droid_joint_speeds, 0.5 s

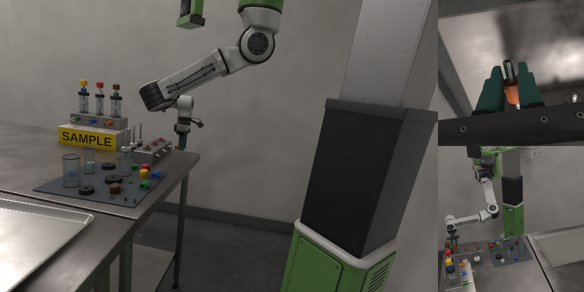R joints -59 58 97 95 -58 -86 -89, 757 18 46, 0 0 -100, -76 65 0, 22. Torso joints 558. Base. Camera -314 545 373, 79 -56 -24, -55 -83 12

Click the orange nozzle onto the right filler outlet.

[0.00, 0.01, -0.02, -0.14, -0.02, 0.06, 0.13, 0.89, 0.000, 0.000, 0.000, 0.000]
